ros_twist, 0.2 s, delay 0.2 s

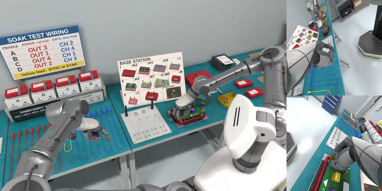R 553 -218 52, -1 -1 -100, 26 97 -1, 13, tips 16 36 134, 26 65 135, 7 65 135, -11 47 60. L 512 322 231, 0 14 -99, -6 99 14, 0, tips 27 -85 102, 31 -119 131, 6 -44 70, -11 -41 63. Base. Camera -113 455 998, 65 -40 -65, -54 -84 -1

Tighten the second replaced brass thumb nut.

right_twist: {linear: {x: -0.005, y: 0.008, z: 0.001}, angular: {x: 0.00, y: -0.01, z: -0.67}}
right_gripper: {position: 0.000}
right_thumb: {thumb_x: -0.005, thumb_y: -0.002, thumb_z: 0.001}
right_index: {index_x: 0.000, index_y: 0.000, index_z: 0.000}
right_middle: {middle_x: 0.000, middle_y: 0.000, middle_z: 0.000}
right_ring: {ring_x: 0.000, ring_y: 0.000, ring_z: 0.000}
left_twist: {linear: {x: 0.000, y: 0.003, z: -0.001}, angular: {x: 0.00, y: 0.00, z: 0.00}}
left_gripper: {position: 0.000}
left_thumb: {thumb_x: 0.000, thumb_y: 0.000, thumb_z: 0.000}
left_index: {index_x: 0.000, index_y: 0.000, index_z: 0.000}
left_middle: {middle_x: 0.000, middle_y: 0.000, middle_z: 0.000}
left_ring: {ring_x: 0.000, ring_y: 0.000, ring_z: 0.000}
cmd_vel: {linear: {x: 0.000, y: 0.000}, angular: {z: 0.00}}
